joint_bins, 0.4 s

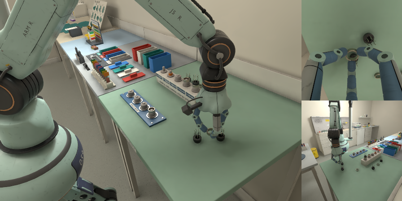R joints 15 31 97 3 44 -94, 494 -133 71, 1 0 -100, 22 98 0, 23, tips 0 -19 146, 17 10 146, -17 10 146. Torso joints 277. Base. Camera 259 -559 497, 13 83 -54, 97 -22 -11

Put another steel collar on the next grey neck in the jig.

96 99 176 122 108 163 14 128 128 128 128 128 128 128 128 128 128 128 128 128
